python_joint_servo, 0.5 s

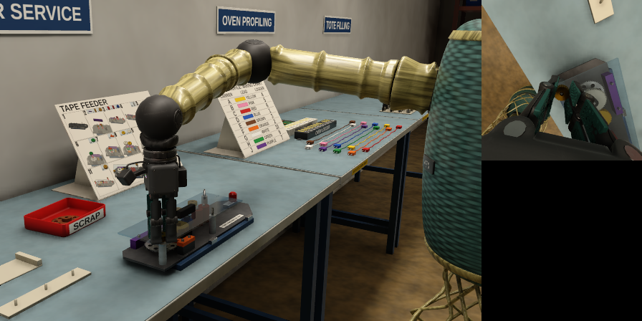R joints 97 23 78 97 96 80 -128, 730 49 91, 0 0 -100, 35 -94 0, 22. Torso joints 620. Base. Camera 550 985 488, 3 -97 -25, -100 -3 2
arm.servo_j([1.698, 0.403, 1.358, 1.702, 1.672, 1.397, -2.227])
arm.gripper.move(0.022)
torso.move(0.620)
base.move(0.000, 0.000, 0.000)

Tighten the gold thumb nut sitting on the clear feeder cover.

arm.servo_j([1.727, 0.397, 1.319, 1.702, 1.694, 1.365, -1.202])
arm.gripper.move(0.018)
